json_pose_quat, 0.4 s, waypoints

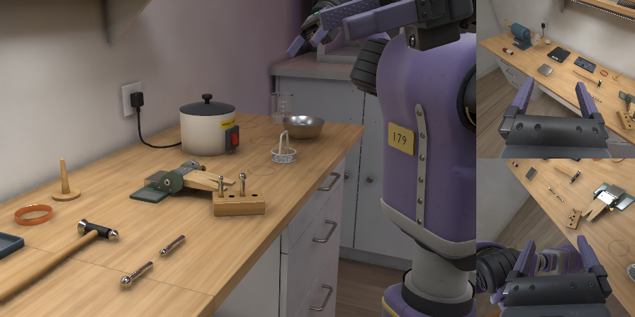R 114 -331 309, 72 40 -57, 21 -90 -38, 68. L 363 229 395, 93 -25 -27, -25 -97 2, 68. Camera 602 616 423, -33 -89 -32, -94 34 0
{"right": {"position": [0.114, -0.331, 0.309], "rotation": [0.221, -0.885, -0.017, -0.409], "gripper": 0.068}, "left": {"position": [0.363, 0.229, 0.395], "rotation": [0.086, 0.792, -0.094, 0.597], "gripper": 0.068}}

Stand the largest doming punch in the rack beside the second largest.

{"right": {"position": [0.114, -0.331, 0.350], "rotation": [0.221, -0.885, -0.017, -0.410]}, "left": {"position": [0.363, 0.229, 0.435]}}
